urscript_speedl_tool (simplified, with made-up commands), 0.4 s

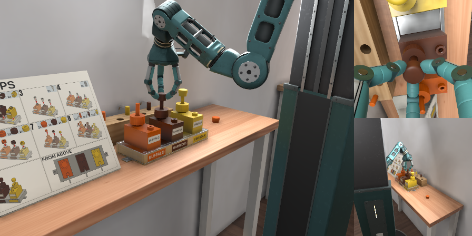R -37 232 981, 0 100 -1, 17 -1 -99, 23, tips 0 -19 151, 18 10 151, -17 10 151. Base. Camera 397, 1 30 95, 100 -4 0

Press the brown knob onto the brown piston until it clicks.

speedl(in_tool([0.000, 0.000, 0.035, 0.00, 0.00, 0.00]), a=5)
rq_move(242)
set_thumb([0.000, 0.000, 0.000])
set_index([0.000, 0.000, 0.000])
set_middle([0.000, 0.000, 0.000])
set_base([0.000, 0.000, 0.000])
